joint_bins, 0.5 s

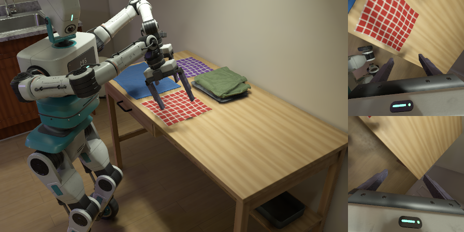R joints 106 12 -87 83 81 -90 -20, 562 -8 1070, 42 1 -91, 91 1 42, 128. L joints 134 51 -119 120 -77 77 -26, 435 220 1040, 26 1 -97, 97 2 26, 89. Torso joints 351. Base. Camera 977 -1175 1771, -29 80 -53, 94 33 -2

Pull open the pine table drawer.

128 128 128 127 128 128 127 255 128 128 128 129 128 128 128 178 128 71 128 128
